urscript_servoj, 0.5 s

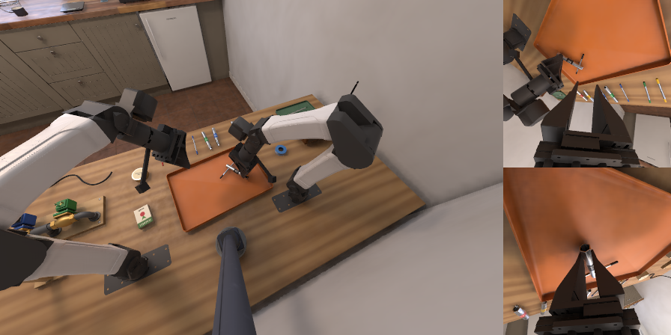R joints 32 -16 143 34 75 6, 220 -144 23, 14 39 -91, -49 82 27, 15. L joints 40 -2 99 59 68 -2, 261 51 165, 4 -52 -85, 73 60 -33, 30. Camera -98 -28 630, 48 -22 -85, -42 -91 0
servoj([0.5582, -0.2849, 2.4906, 0.5881, 1.3138, 0.1102]) # right
rq_move(202) # right
servoj([0.6937, -0.0316, 1.7342, 1.0336, 1.1867, -0.0296]) # left
rq_move(154) # left

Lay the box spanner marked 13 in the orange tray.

servoj([0.5535, -0.2803, 2.5093, 0.5440, 1.2893, 0.1139]) # right
rq_move(236) # right
rq_move(156) # left
